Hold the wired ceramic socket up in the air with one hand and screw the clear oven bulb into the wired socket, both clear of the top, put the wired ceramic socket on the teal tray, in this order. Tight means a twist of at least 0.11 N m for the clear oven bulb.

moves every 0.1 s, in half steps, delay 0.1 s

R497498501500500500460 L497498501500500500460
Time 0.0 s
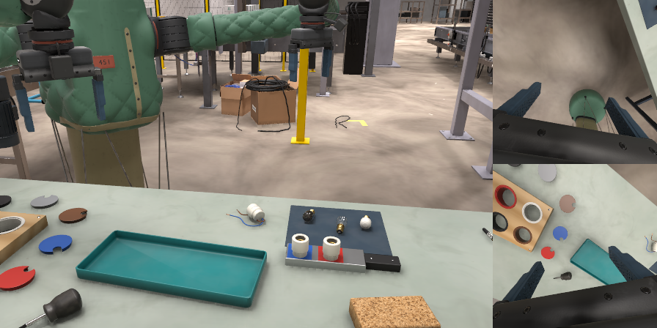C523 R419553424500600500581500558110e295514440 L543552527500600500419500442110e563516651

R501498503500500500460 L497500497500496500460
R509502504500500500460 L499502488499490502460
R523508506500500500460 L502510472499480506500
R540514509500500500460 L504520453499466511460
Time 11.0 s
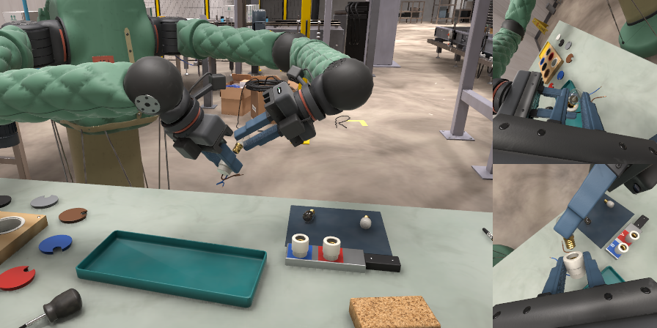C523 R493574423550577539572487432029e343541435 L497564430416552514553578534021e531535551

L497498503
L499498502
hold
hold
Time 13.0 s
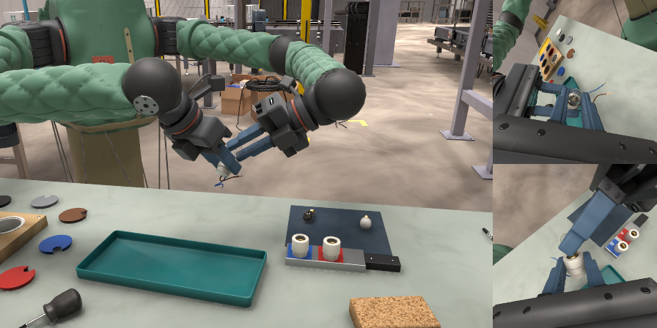C523 R493575423550577539572488432029e342541435 L493568427416552512553578534021e528537548

R500496504
hold
R499496502
hold
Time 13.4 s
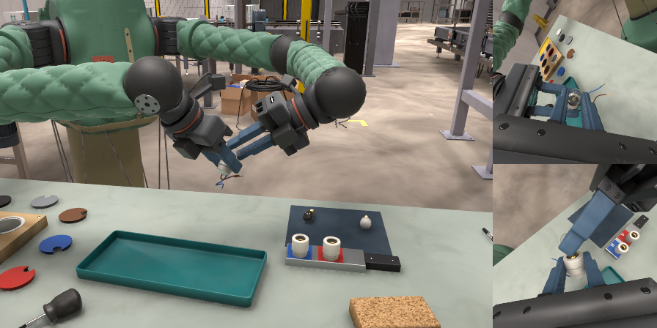C523 R493574423550577539572487432029e342541435 L494568427416553512553578534021e528537549

L500496504
L500496504500500500515
hold
hold
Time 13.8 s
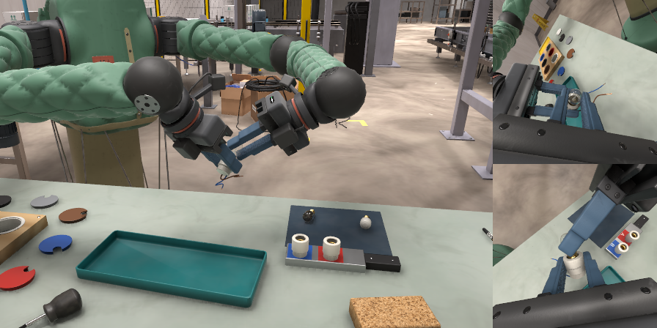C523 R493574423550577539572487432029e342541435 L494568427416553512553578534026e529537549

hold
L501496503498498499500
L501496503495494498500
L500496504490486493500
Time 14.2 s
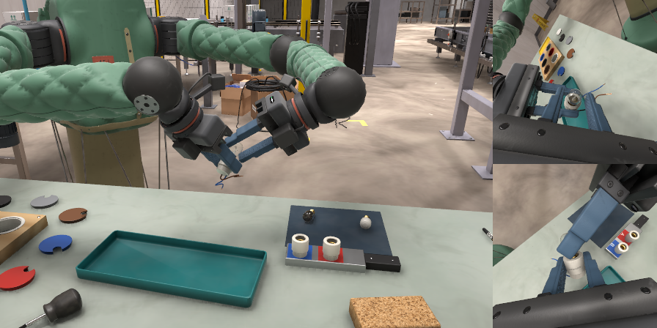C523 R493574423550577539572487432029e342541435 L494568427416553511553578534036e529537549

L498496504483476488500
L501496503476466485500
R500496504 L503496499472458480500
L503496499470454480500
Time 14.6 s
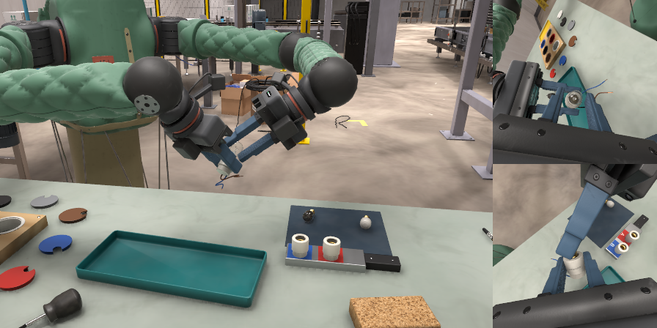C523 R493574423550577539572487432029e342541435 L493568427420559493554577534036e537535559

L501496498468452479500
L501496498468454479500
L503494499472458480500
R499498502 L502494501476466485500
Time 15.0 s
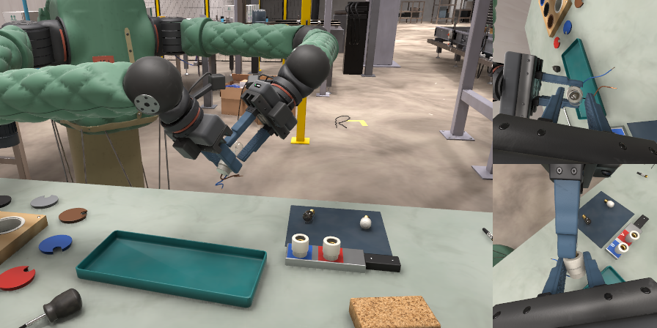C523 R493574423550577539572487432029e342542435 L494568426438565455554576535036e548530577

L499496502483476490500
L499496502489486495500
L499496502495494498500
hold
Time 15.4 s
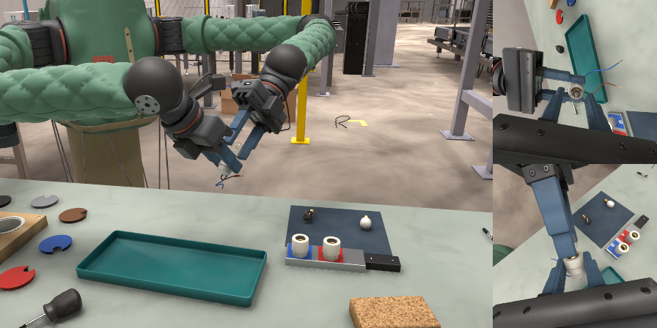C523 R493575423550577539572487432029e343542435 L494567426453562437554576535036e552524583

R499496502
hold
hold
hold
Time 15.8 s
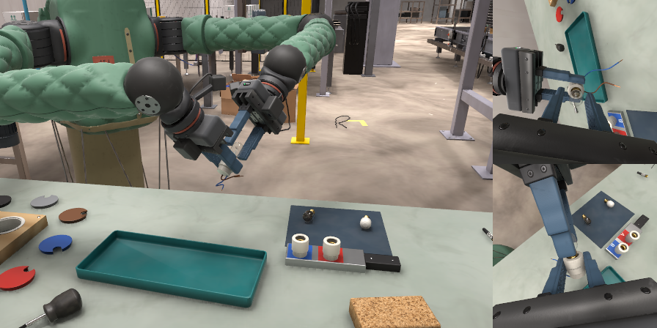C523 R493575423550577539572487432029e343542435 L494568426454562437554576535036e552523584

L500496504
hold
hold
hold
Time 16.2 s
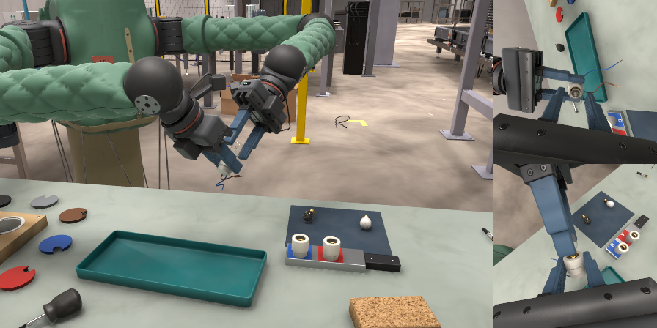C523 R493575423550577539572487432029e343542435 L494567426454562437554576535036e552523584

L499496502500498500477
hold
L499496502500500500500
hold
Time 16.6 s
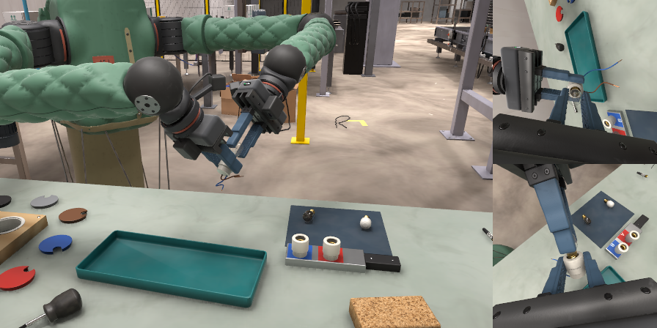C523 R493575423550577539572487432029e343542435 L494568426454562436554576535021e552523584

L497496503492510490500
L497496503475534464500e494528484
L497496501458556443500
L497496501449568433500
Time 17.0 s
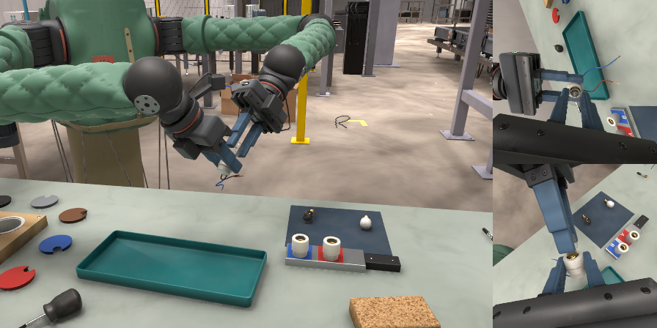C523 R493574423550577539572487432029e342542435 L494567426454562436565572524021e552524584

L499498502447568432500
L499496502446568429500
L499496502447566432500e492542483
L497496503447568432500
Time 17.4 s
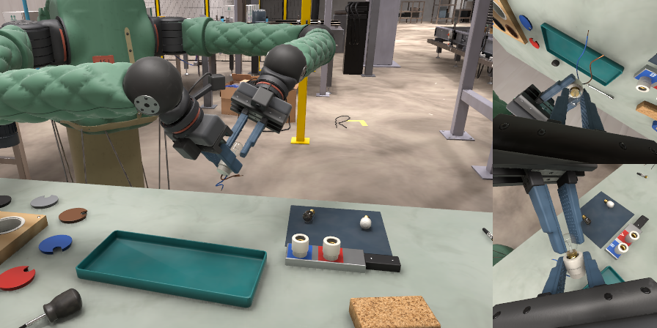C523 R493574423550577539572487432029e342542435 L494568426454562437589532466021e552532584

L497496501447568432500
L497494501447566432500
L497496501448566430500e491536487
L497496503449564433500
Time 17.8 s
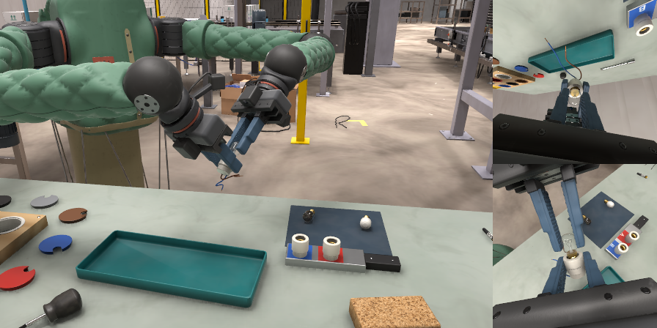C523 R493574423550577539572487432029e342542435 L494567426453562437562471426021e552539584

L497496501447566432500
L497498503447568432500
L499496502447568432500e491530487
L497496501447568432500
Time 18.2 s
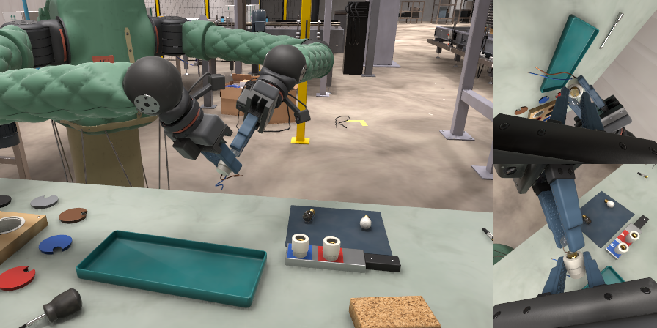C523 R493574423550578539572487432029e342542435 L494568426454562437501429430021e551544584

L497496501447568432500
L497494503447566432500
L497496503447568432500
L497496503447568432500e491522487
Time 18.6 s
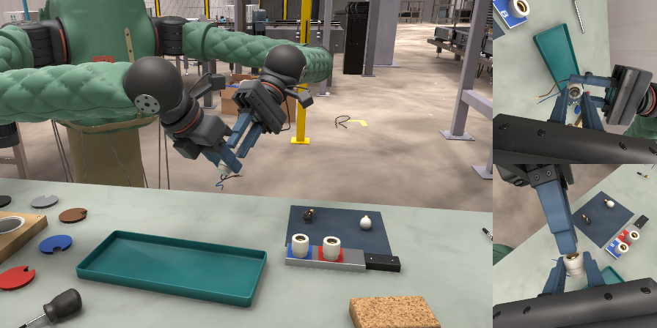C523 R493574423550578539572487432029e343542435 L494568426454562437438426473021e551547583

L497496501456558442500
L497496501474532466500
hold
L498496504
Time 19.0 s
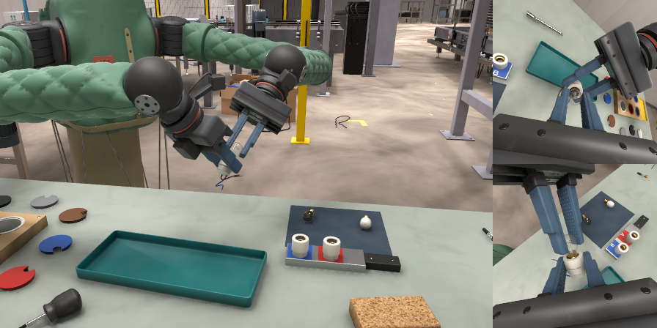C523 R493574423550577539572487432029e343542435 L494568426454562437413455520021e550549583

hold
L498496504500500500510
hold
hold
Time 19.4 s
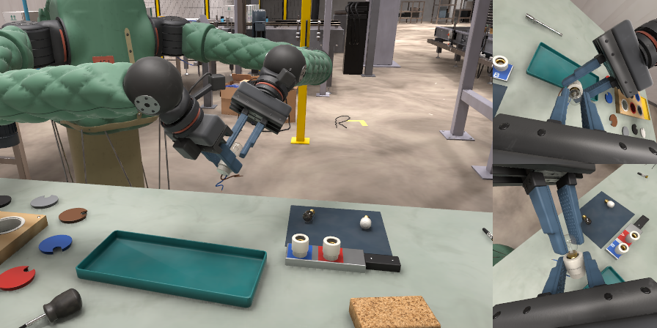C523 R493574423550577539572487432029e343542435 L494568426454562437413456520021e550549583

hold
L499496502508490512500
L499496502526464538500
L499496502545440560500
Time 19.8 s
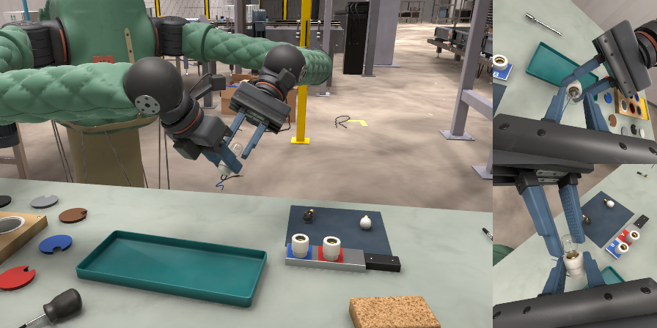C523 R493575423550577539572487432029e343542435 L494568426453562437414453517031e550549583

L499496502552430570500
L499496502554430571500
L498498504554430573500e496488489
L498498504554430571500
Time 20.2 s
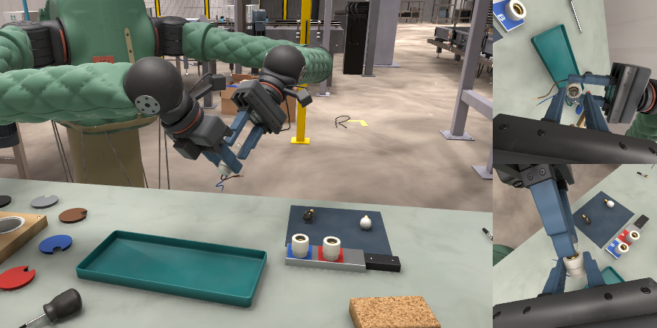C523 R493575423550577539572487432029e343542435 L494568426454562437449423462031e551547583

L501496503553428572500
L501496503553430572500
L501496503552432570500
L499496502554430571500
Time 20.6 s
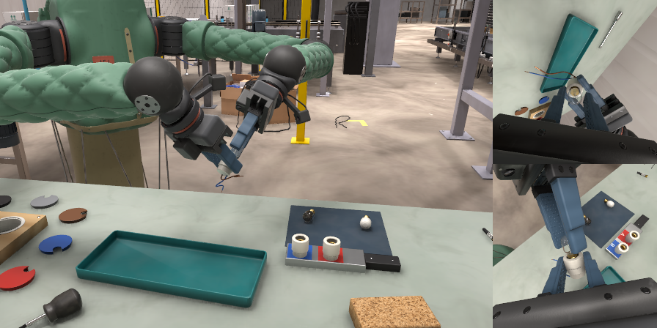C523 R493575423550577539572487432029e343542435 L494568426453562436517436425031e552542584

L498496504554430571500e495482487
L498496504553428572500
L499494502552430570500
L498498504554430573500
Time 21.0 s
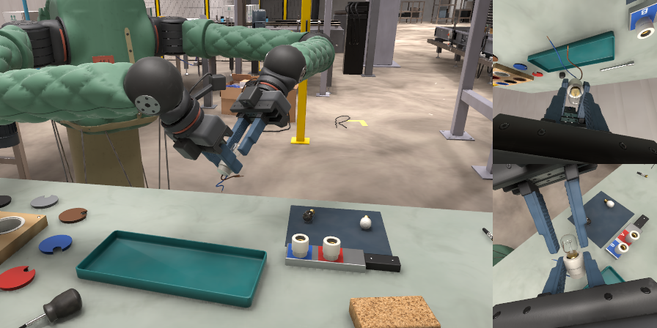C523 R493575423550577539572487432029e343542435 L494567426454562436575489435031e552537584

Re519506502 L499496502554430571500e493478486
R499496502 L499496502553430571500
L499496502552430570500
Re521508503 L498498504553430571500e491474485
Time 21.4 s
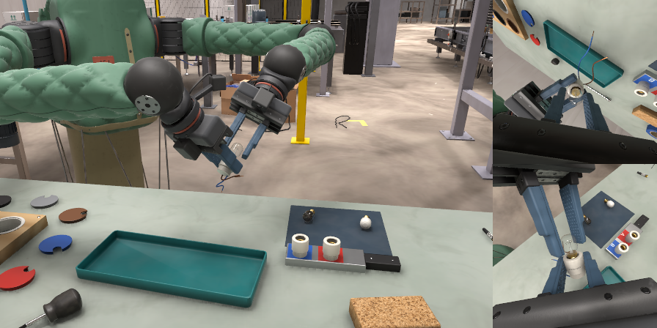C523 R493575423550577539572487432029e343541435 L494568426454562436586550486031e552530584

L498496504554430571500
L499496502554430571500
L499498502553430571500
L499496502554430571500
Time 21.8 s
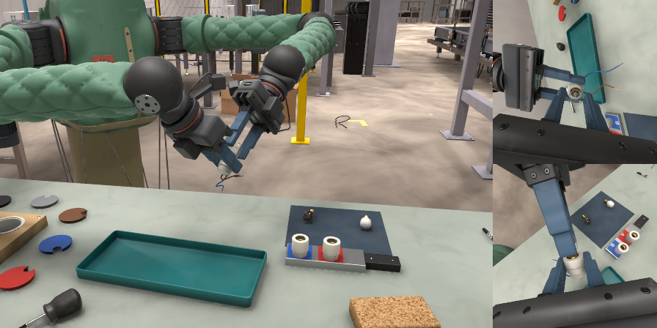C523 R493575423550577539572487432029e343541435 L494568426454562437542578546031e552522584

L498496504554430571500e487468481
L498494504553428572500
L498496504552430570500
L499496502546440563500
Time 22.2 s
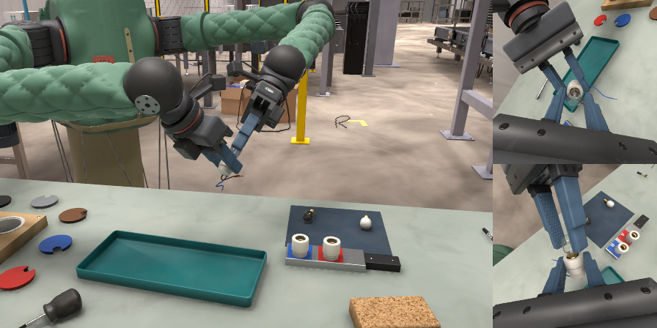C523 R493575423550577539572487432029e343541435 L494568426454562436472558577031e550512583

L499496502532460541500
L499498502515480520500
hold
hold
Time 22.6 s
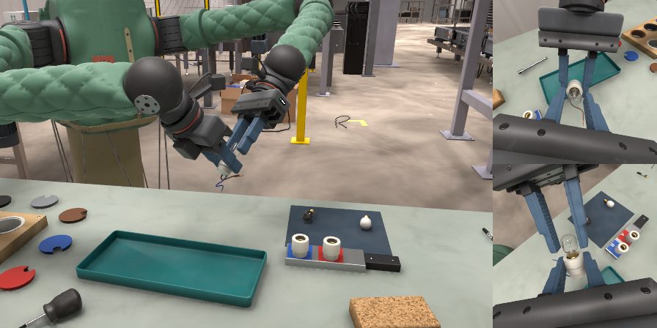C523 R493575423550577539572487432029e343541435 L494568426454562437435525572031e548505582

L500496504500500500481
hold
hold
hold
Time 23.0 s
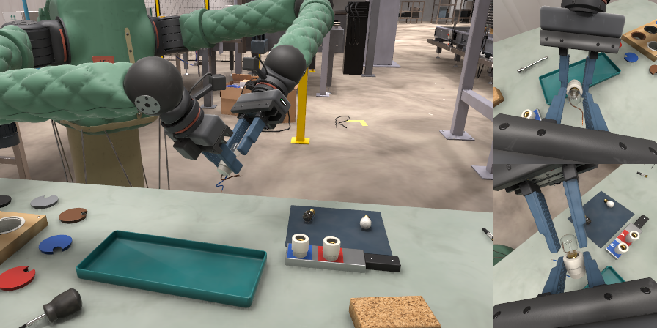C523 R493575423550577539572487432029e343541435 L494568426454562436434524571021e549505582

L497496501499502497500
L497496501484522477500
L497496503463548450500
L498498504450564436500
